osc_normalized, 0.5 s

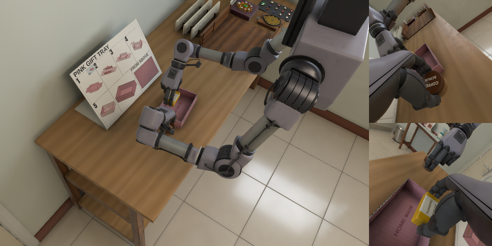R 479 22 87, 0 12 -99, 0 99 12, 70, tips 15 5 125, 24 90 126, 5 90 125, -12 42 57, -28 40 51. L 428 192 102, 1 0 -100, 5 100 0, 43, tips 15 -19 124, 23 -80 125, 5 -76 125, -12 -43 55, -28 -40 51. Base. Camera 130 916 1292, 17 -54 -82, -92 -40 7

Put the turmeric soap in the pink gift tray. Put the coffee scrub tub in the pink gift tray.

[0.021, -0.025, -0.285, 0.000, -0.001, -0.023, -0.15, 0.000, 0.000, 0.000, 0.000, 0.000, 0.000, 0.000, 0.000, 0.000, 0.000, 0.000, 0.000, 0.000, 0.000, 0.000, 0.000, 0.000, 0.000, 0.000, 0.000, 0.000, 0.41, 0.000, 0.000, 0.000, 0.000, 0.000, 0.000, 0.000, 0.000, 0.000, 0.000, 0.000, 0.000, 0.000, 0.000, 0.000, 0.000, 0.000, 0.000]
